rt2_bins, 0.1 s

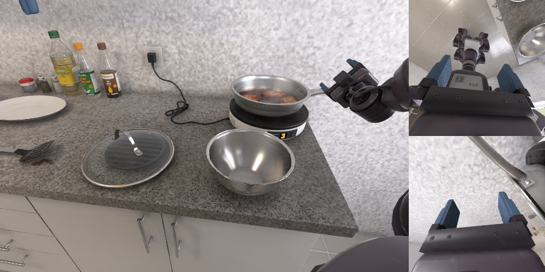R 446 -742 1119, 76 -65 1, 39 44 -81, 79. L 458 -8 1334, 0 0 -100, 0 -100 0, 94. Camera 189 -52 1343, 65 -49 -58, -60 -80 0

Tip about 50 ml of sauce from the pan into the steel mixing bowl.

0 130 125 114 129 127 128 39 128 128 128 128 128 128 0
